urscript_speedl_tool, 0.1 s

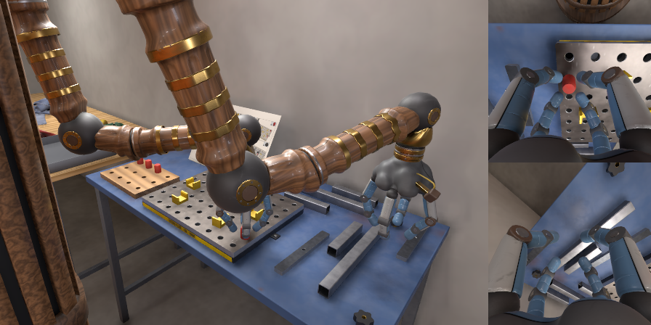R 364 449 665, 0 100 0, -74 0 67, 59, tips 0 -40 179, 39 0 179, 0 40 179, -40 0 179. L 7 530 778, 1 100 0, -100 1 -6, 42, tips 0 31 179, 31 0 179, 0 -31 179, -31 0 179. Base. Camera 1454, 0 39 92, 100 -1 0

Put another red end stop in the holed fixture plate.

speedl(in_tool([0.000, 0.000, 0.000, 0.00, 0.00, 0.00]), a=5) # right
rq_move(177) # right
set_thumb([0.000, 0.000, 0.000]) # right
set_index([0.000, 0.000, 0.000]) # right
set_middle([0.000, 0.000, 0.000]) # right
set_ring([0.000, 0.000, 0.000]) # right
speedl(in_tool([-0.053, 0.030, -0.106, 0.00, 0.00, 0.00]), a=5) # left
rq_move(200) # left
set_thumb([0.000, 0.000, 0.000]) # left
set_index([0.000, 0.000, 0.000]) # left
set_middle([0.000, 0.000, 0.000]) # left
set_ring([0.000, 0.000, 0.000]) # left
set_base([0.000, 0.000, 0.00])
